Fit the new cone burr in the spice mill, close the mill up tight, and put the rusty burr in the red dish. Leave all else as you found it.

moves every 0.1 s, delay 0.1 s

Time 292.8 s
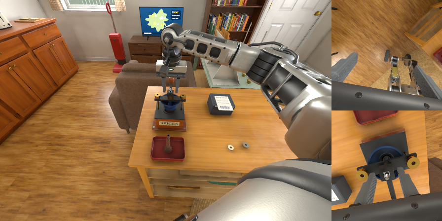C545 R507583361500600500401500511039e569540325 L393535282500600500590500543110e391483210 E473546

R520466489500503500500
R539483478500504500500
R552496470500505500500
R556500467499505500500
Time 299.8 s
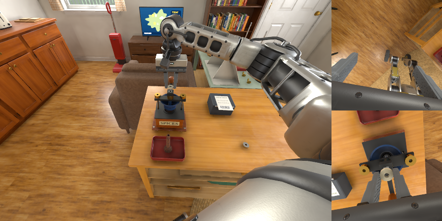C545 R506582361500600500400500507025e568539326 L393534282500600500590500543110e391483210 E473546

R500505500
R500505500
R500505500
R500505500
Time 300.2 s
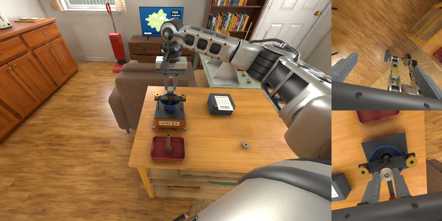C545 R506585361500600500400500507025e568540326 L393534282500600500590500543110e391483210 E473546

R500505500
R500505501
R500504501
R500503500
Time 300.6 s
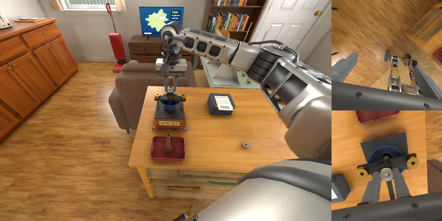C545 R506587362500600500400500507025e568541325 L393534282500600500590500543110e391483210 E473546

hold
hold
R500501500500500500515
hold
hold
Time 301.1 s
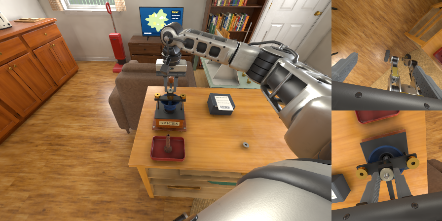C545 R506587362500600500400500507040e568541325 L393534282500600500590500543110e391483210 E473546

hold
R500492500
R500478500
R509470496500502500500
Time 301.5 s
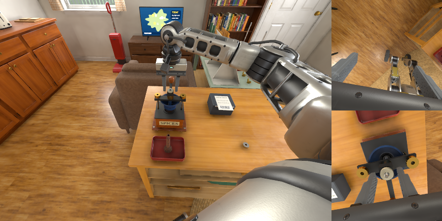C545 R506583362500600500400500507040e568539326 L393534282500600500590500543110e391483210 E473546

R524471488500504500500
R542479481500505500500
R554490476500505500500
R560498474500505500500
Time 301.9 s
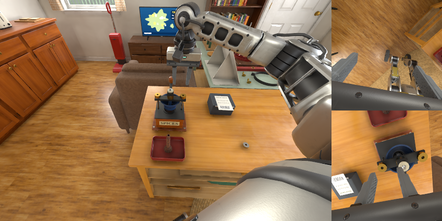C545 R522574354500600501401500513040e584536320 L393534282500600500590500543110e391483210 E473546

R561501473499505500500
R561501472499505500500
R561500473499504500500
R561501473499504499500
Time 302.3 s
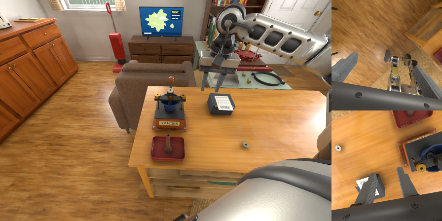C545 R548574342500600501402499520040e606533301 L393534282500600500590500543110e391483210 E473546

R561501473500505500500
R560504473500505500500
R560509473499506500500e523486438
R556520475499506499500e516488441
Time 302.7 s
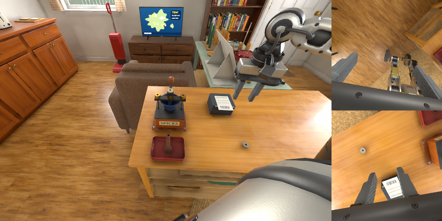C545 R575576330500600500404500528040e620527273 L393535282500600500590500543110e391483210 E473546

R549534478500507500500e509491450
R539546483500507499500
R527556489500506500500
R516562493500506500500
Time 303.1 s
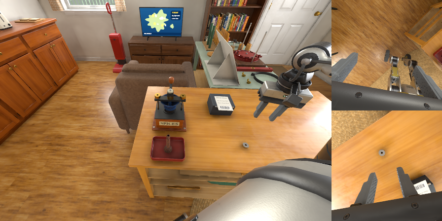C545 R591595322499600500407499537040e622524258 L393535282500600500590500543110e391483210 E473546

R507564497500506499500e499505516
R502559499500505499500
R500551500500503500500
R500539500500503500500
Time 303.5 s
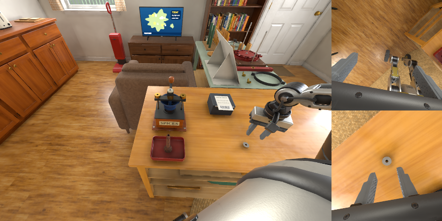C545 R593621321500600500410500543040e621526267 L393534282500600500590500543110e391483210 E473546

R500527500
R500515500
R500506500
hold
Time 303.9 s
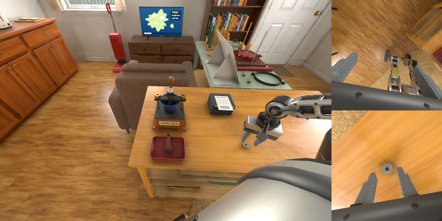C545 R593629321500600500411500545040e620527272 L393534282500600500590500543110e391483210 E473546

hold
R500507500
R500514500
R500515500
